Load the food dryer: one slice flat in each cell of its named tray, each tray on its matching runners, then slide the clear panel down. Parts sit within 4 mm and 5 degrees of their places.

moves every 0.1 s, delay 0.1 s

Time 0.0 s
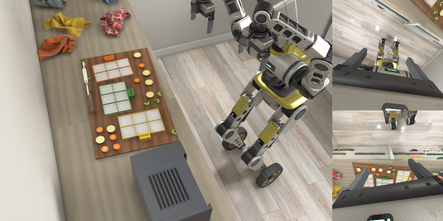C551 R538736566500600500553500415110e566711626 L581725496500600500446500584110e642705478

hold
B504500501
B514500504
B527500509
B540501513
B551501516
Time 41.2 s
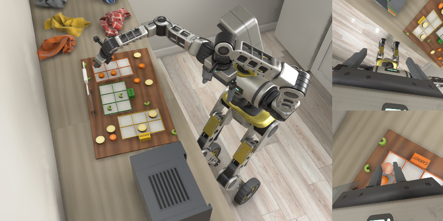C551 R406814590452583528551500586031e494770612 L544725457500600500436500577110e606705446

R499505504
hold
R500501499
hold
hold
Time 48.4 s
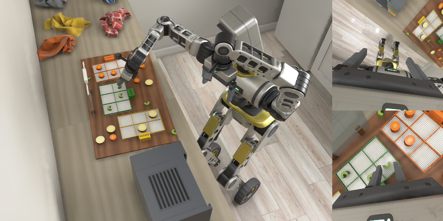C551 R441816558453587512524500597033e498772616 L544725457500600500436500577110e606705446

R559500509496488473500
R562504510497488472500
R560505509498489474500e516512510
R544508507499493482500
R526511504500497491500
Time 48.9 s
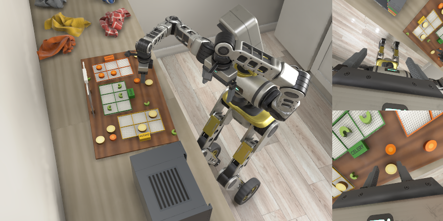C551 R471816563495600500503500600050e508778623 L544725457500600500436500577110e606705446

R512510502
R504506501
hold
R500501500
hold
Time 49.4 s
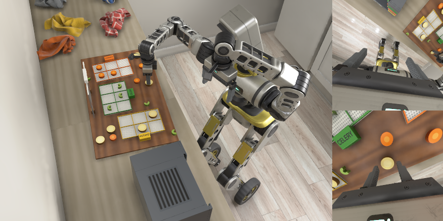C551 R476820564500600500502500600050e511779625 L544725457500600500436500577110e606705446

hold
R500511500500499500500
R500520500
R500517500
R500509499499500500488
R500504499
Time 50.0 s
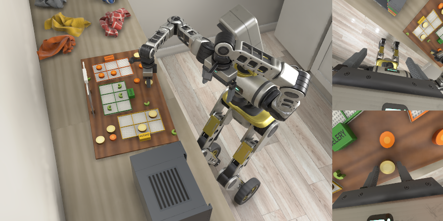C551 R476825564500600500501500600050e512779625 L544725457500600500436500577110e606705446

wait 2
R500500500
R500490500
R501478497
R503473479
R506476460
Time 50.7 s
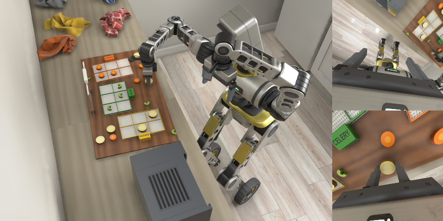C551 R476822563500600499501501600041e511779625 L544725457500600500436500577110e606705446

R508486447
R509496440
R509500437e459472452
R509500437e464472446
R509500438
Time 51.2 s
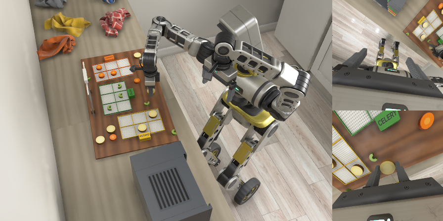C551 R480815535500600500501500600041e489766606 L544725457500600500436500577110e606705446

R510500437
R509500437
R509501440e488487439
R506505454e494492453
R504509471
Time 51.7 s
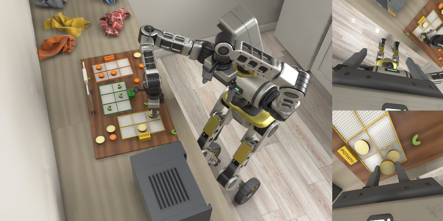C551 R485815501500600500501500600041e477755572 L544725457500600500436500577110e606705446

R501509486
R499505496
R499502500
hold
hold
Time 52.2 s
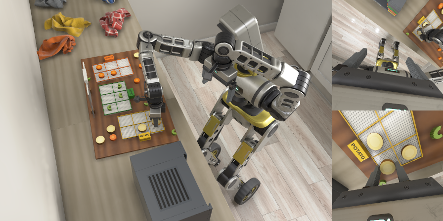C551 R486818493500600499501501600041e476756564 L544725457500600500436500577110e606705446

R499512500
R498521500
R498518500
R499509499500500500510
R500503500500500500506
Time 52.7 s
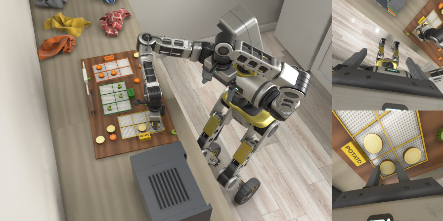C551 R486825493500600500501500600041e475759564 L543725457500600500436500577110e606705446

R500501500
hold
R500500500
R500491500
R502481499500499501500
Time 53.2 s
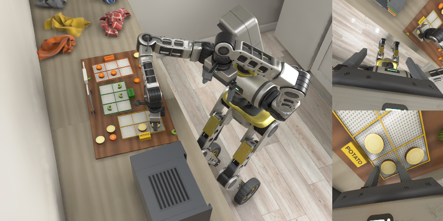C551 R486825493500600500501500600047e475759563 L544725457500600500436500577110e606705446

R514476493500495505500
R529478487500491509489e505479479
R541487482499488512500e508478467
R544498480499487512500e509484459
R534507484499491509500e508492464
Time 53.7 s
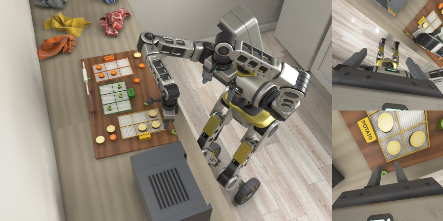C551 R499815487486599498486500599036e477751555 L544725457500600500436500577110e606705446

R521510490499496504500
R510509496
R503506499
R500503500500500500500
hold
